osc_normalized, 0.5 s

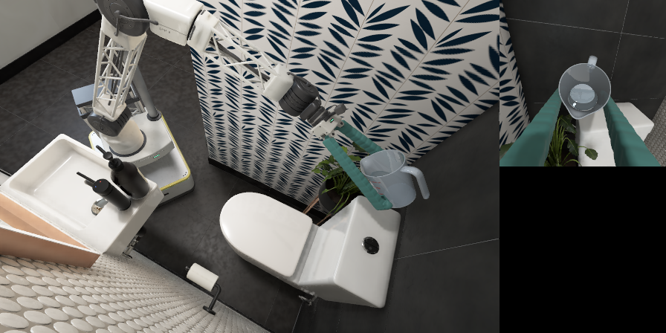R 1039 741 527, 88 36 -30, 36 -93 -4, 114. Camera 1047 177 1170, -38 28 -88, 50 87 6

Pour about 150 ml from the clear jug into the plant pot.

[0.025, 0.213, -0.059, 0.023, -0.048, -0.130, -0.12]
